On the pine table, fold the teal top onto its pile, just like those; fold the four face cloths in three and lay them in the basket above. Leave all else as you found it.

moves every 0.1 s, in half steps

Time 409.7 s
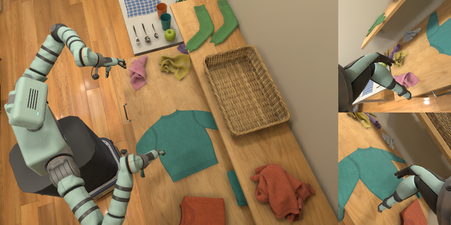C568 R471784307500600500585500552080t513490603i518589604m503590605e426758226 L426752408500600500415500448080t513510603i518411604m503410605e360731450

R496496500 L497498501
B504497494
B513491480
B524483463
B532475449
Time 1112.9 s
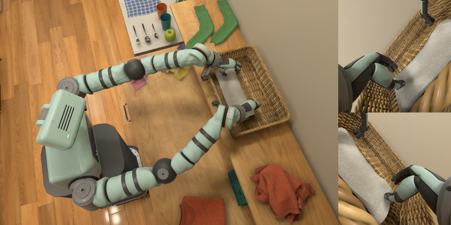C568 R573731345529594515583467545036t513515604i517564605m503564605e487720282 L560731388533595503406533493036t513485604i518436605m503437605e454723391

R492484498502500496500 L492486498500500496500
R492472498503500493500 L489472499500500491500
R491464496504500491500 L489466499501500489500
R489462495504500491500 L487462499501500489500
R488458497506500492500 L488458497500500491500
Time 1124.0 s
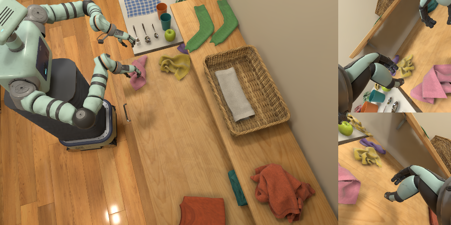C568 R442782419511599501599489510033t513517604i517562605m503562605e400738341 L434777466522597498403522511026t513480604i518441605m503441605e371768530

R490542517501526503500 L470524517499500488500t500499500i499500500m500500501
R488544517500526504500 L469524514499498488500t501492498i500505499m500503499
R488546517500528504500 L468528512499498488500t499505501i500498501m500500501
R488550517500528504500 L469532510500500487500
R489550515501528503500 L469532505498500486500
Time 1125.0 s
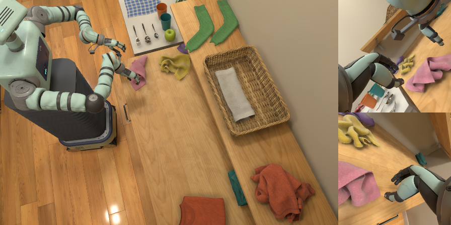C568 R437811427503600498591496458033t513517604i517562605m503562605e404751364 L418796470548588496413548507026t512480604i517441605m503442606e346787538

R491544509501522503500 L469534495500498485500
R492542507501520503500 L472532494500498487500
R493540506502520501500 L475530493500498487500
R494534504502518501500 L477526494499498488500e471512500
R495518502500510500500 L486514496499500493500e486504502
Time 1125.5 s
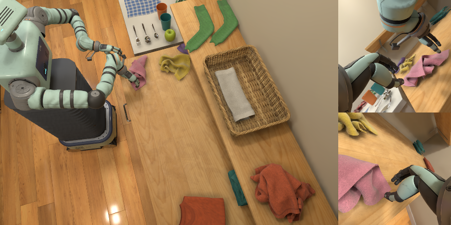C568 R436822429501600499581498442033t513517604i517562605m503562605e402757373 L412804468558581496419558505026t512480604i517441605m503442606e335793538

Le497500501
hold
hold
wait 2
R501496498 L501496498
hold
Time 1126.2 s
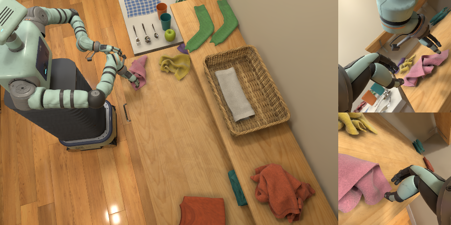C568 R436822429501600499581498442033t513517604i517562605m503562605e402758373 L412805468559581496419559505026t512480604i517441605m503442606e334793538

hold
hold
R498504499
R498510499
R496514498
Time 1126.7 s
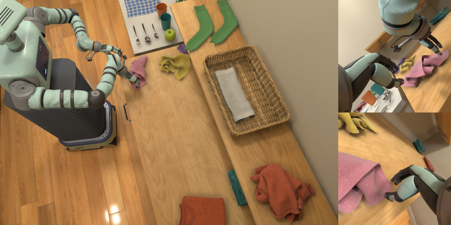C568 R436824430501600499581498442033t513517604i517562605m503562605e402759374 L412805468559581496419559505026t512480604i517441605m503442606e334793538

R496514498
R498514499
R498516499
R496514498
R497512497
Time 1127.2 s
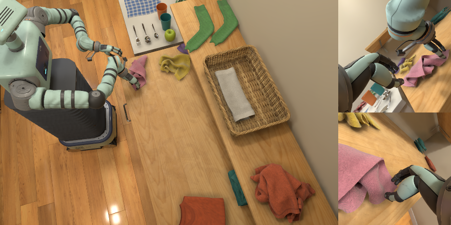C568 R436829430501600499581498442033t513517604i517562605m503562605e401762374 L412805468559581496419559505026t512480604i517441605m503442606e334793538

hold
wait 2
Rt500502500i500497500m500497500
Rt500504500i500495500m500495500
R498502499i500495500
Rt500504500i500494500m500495500
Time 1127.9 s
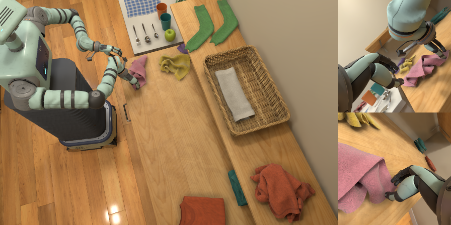C568 R436829430501600499581498442028t512518604i517559606m503558605e401762374 L412805468559581496419559505026t512480604i517441605m503442606e335793538

Rt500504500i500494500m500495500
Rt500504500i500494500m500495500
Rt500505500i500494500m500495500
Rt500505500i500494500m500495500
Rt500505500i500493499m500495500
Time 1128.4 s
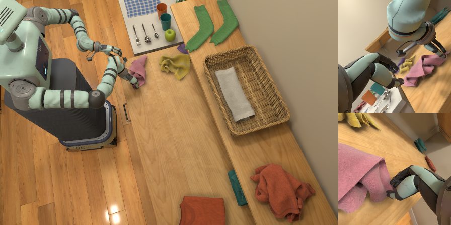C568 R436829430502600499581498442016t512523605i517551606m503551605e401762375 L412805468559581496419559505026t512480604i517441605m503442606e335793538

Rt500505500i500493499m500495500
Rt500505500i500493500m500495500
Rt501506500m500495500
Rt501506500i500493499m500495500
Rt500507500i500493498m500495500
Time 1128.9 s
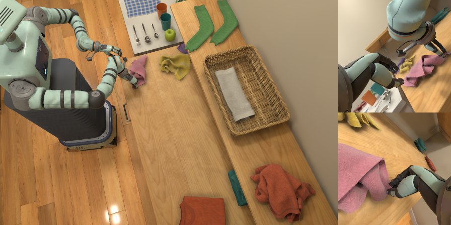C568 R436829430502600499581498442004t512527605i518544606m503545606e401762375 L412805468559581496419559505026t512480604i517441605m503442606e335793538

Rt500503499m500494500
Rt500506499i500497499m500498499
Rt501515495i499490496m501496497
Rt502524491i498485493m501494496
Rt503530487i497482491m501492496
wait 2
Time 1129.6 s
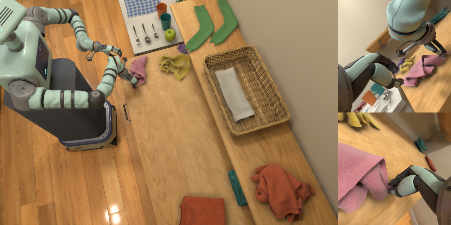C568 R436829430501600499581498442000t513529605i519543606m504540605e401762375 L412805468559581496419559505026t512480604i517441605m503442606e335793538

Rt503528488
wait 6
R500504496
hold
hold
hold
hold
hold
R501496494
R504486491499498497500
R507478490498494495500
R504474491497490497500
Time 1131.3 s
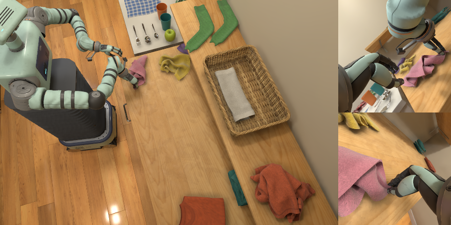C568 R437827429503600498582496443000t513529605i519542606m504540605e401761373 L412805468558581495419559505026t512480604i517441605m503442606e335793538

R503476488497488497500
R504478486497486497500
R507480485497484497500
R507482485500480496500
R507484485500476496500
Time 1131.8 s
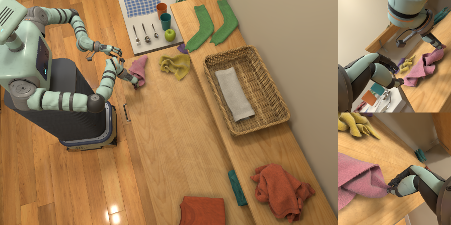C568 R439822426506600496589493454000t513529605i519542606m504540605e402758366 L412805468559581495419559505026t512480604i517441605m503442606e334793538

R504486486499474497500
R503490488499474497500
R503492488499476497500
R502494492499486497500 L498498499
hold
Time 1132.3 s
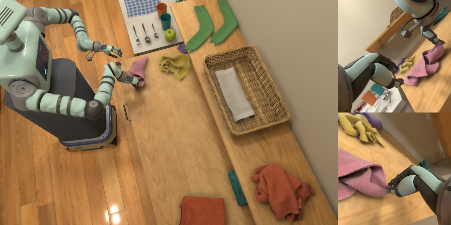C568 R440819423510599497597489476000t513530605i519543606m504540605e402756358 L412805468559581496419559505026t512480604i517441605m503442606e334793538

hold
hold
hold
L501506489502494496500t500503500i500497500m500497500
L505516480501490494500
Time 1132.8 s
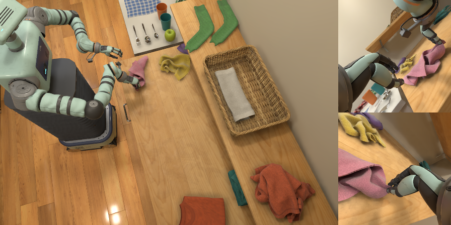C568 R440819423510599497597489476000t513530605i519543606m504540605e402756358 L413806467560580498420560503029t512481604i517440605m503440606e334795536

L505522476501490494500
L506524477500490496500
L508524477501490494500
L508526477499490493500e506524463
L508526477499490493500e506520463
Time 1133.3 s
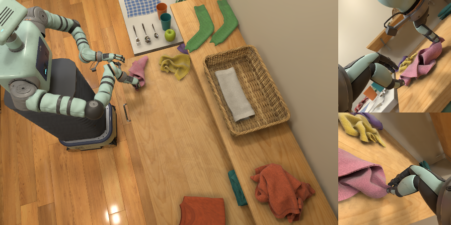C568 R440820423510599497597489476000t513530605i519543606m504540605e402756358 L415814461564576503424564495032t512483604i517438605m503439606e334803526

L509524480501490494500e505518465
L508526482501492494500
L509526486500494496500
L509526489502496496500
L510528492502496496500
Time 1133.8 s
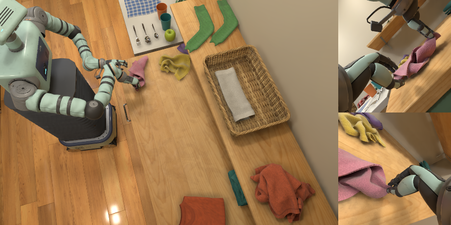C568 R440820422510599497597489476000t513530605i519543606m504540605e402756358 L418821458567573508427568491032t512483604i517438605m503439606e335807518

L512524492500496496500
L513518495
L512510497
L513502500
L513500501500498500500
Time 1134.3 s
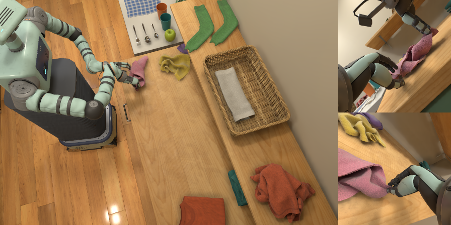C568 R440820422510599497597489476000t513530605i519543606m504540605e402756358 L423826457569572509429569490032t512483604i517438605m503439606e337808514

L513500501
L513498501e517494501
L513496501
L513496501
L510498502
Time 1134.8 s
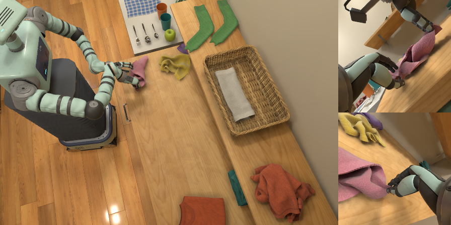C568 R441820422510599497597489476000t513530605i519543606m504540605e402756358 L427826457569572510429569489032t512483604i517438605m503439606e340807514

hold
L500496500
L500496500
hold
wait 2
Lt500494500i500505500m500506500
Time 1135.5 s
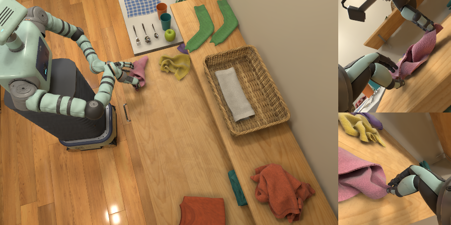C568 R441820422510599497597489476000t513530605i519543606m504540605e402756358 L427826457568572510429569489031t512483604i517438605m503439606e340807514

hold
Li500505500m500506500
Lt500496500i500506500m500506500
Lt500496500i500505500m500506500
Lt500496500i500506500m500506500
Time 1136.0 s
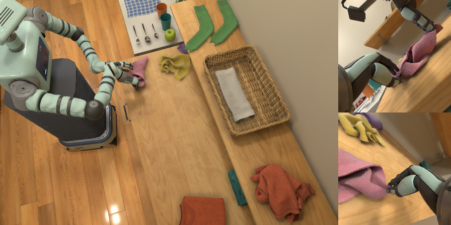C568 R440820422510599497597489476000t513530605i519543606m504540605e402756358 L427826457568572510429569489014t513475604i517447606m503449606e340807514

Lt500496500i500506500m500506500
Lt500496500i500506500m500506500
Lt500496500i500506499m500506499
Lt500495500i500507499m500506499
Lt500495500m500506500
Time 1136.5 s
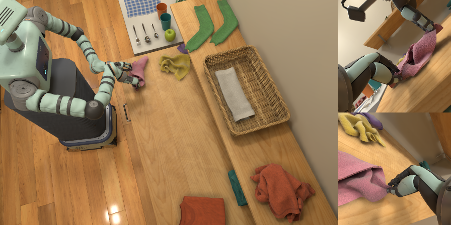C568 R440820422510599497597489476000t513530605i519543606m504540605e402756358 L427826457568572510429569489002t513471605i517455606m503457606e340807514

Lt500494500i500505500m500506500
Lt500497500i500506499
Lt500497499i500506498
Lt501488497m501506497
Lt502478493i499510496m501509495
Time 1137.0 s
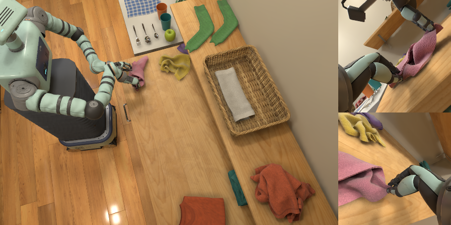C568 R440820422510599497597489476000t513530605i519543606m504540605e402756358 L427826457568572510429569489001t512472606i518459605m503459607e340807514

Lt503469487i498514493m502511493
Lt503468486i498516492m503512493
L500498500
hold
L500496500
L500496500
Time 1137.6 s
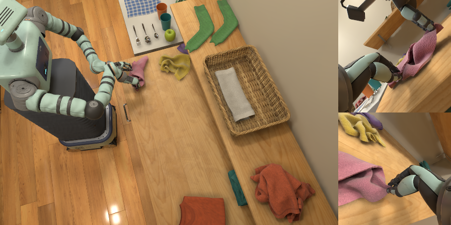C568 R440820422510599497597489476000t513530605i519543606m504540605e402756358 L428826457568572510429569489000t513468605i517457606m502461606e341807514

hold
L500498500
hold
L500496500
L500496500
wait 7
R498492499500496500500 L501488503501502503500
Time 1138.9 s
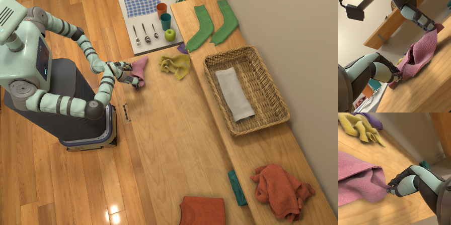C568 R440820422510599497597489476000t513530605i519543606m504540605e402756358 L428826457569572510429569489000t513468605i517457606m502461606e341807514

R498488499501492498500 L503476503500502504500
R500486500500490496500 L502470505499502506500
R501486498499488497500 L501468507498504508500
R501482498499486497500 L501466507498504510500
R503480499500486496500e501482487 L503462508499502511500e517486512
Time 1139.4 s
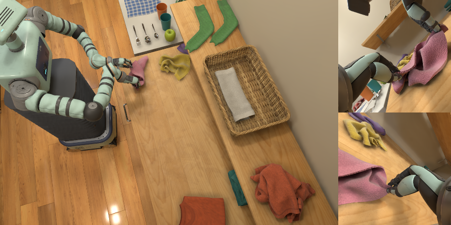C568 R441816422513599498598487486000t514530605i519543606m504540605e402754355 L429819459564577507424564491000t513468605i517457606m502461606e342805517

R503480499500486496500 L505462509499502511500e520484514
R503478497499486497500 L505462509499504511500
R503478497501488498500 L504464511499504513500m502509494
R503476497501488498500 L506462511499502513500
R503476499501488498500 L504464511499502513500
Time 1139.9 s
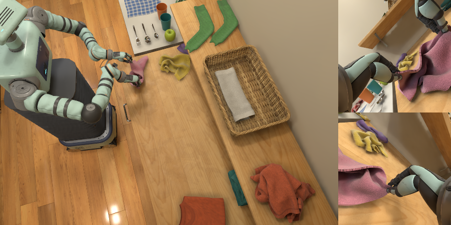C568 R443811422516599500599484499000t514530605i519543606m504540605e402749351 L431809462555584505417555493000t514468605i517457606m504460606e347801520

R503478497501488498500 L504468511499502511500m501510494
R503480497499490497500 L504472511499500511500
R503482497499492497500 L505476509500500509500
R503488499501494498500 L502484505500500504500
L499492502499500502500
